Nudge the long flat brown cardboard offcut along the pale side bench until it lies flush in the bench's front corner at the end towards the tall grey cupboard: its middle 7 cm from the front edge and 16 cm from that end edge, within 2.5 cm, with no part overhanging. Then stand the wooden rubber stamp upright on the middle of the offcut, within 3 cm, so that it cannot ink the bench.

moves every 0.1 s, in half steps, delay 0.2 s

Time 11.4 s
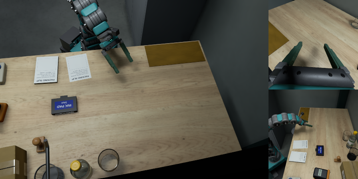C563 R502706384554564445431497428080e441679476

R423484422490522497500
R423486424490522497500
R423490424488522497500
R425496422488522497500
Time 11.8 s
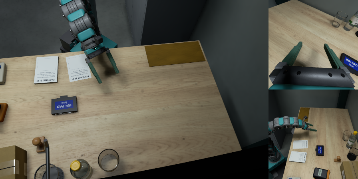C563 R485702367546559434420495440080e436680469

R423500422488522497500
R423500422488522499500
R423498424488522499500
R423500424488522499500
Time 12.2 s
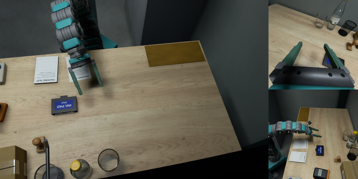C563 R467701349536552423412493454080e433682461

R423500424488522501500
R423498424488522501500
R422498426488522501500
R425500424488522501500
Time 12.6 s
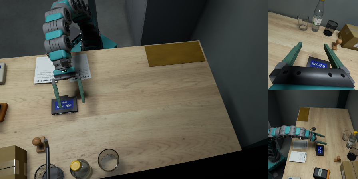C563 R449701332524545414405491469080e431686451

R424498426488522503500
R430498431488520503500
R439500440490518501500
R453496454492514501500
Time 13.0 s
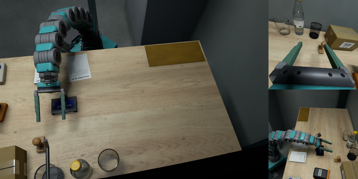C563 R432701316509538408402488485080e429691439

R468498468494510503500
R486498484
R496496498
hold
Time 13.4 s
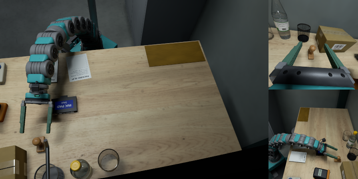C563 R420701305499534406401487496080e429696429

hold
R502498502
hold
R502498502
R504498502
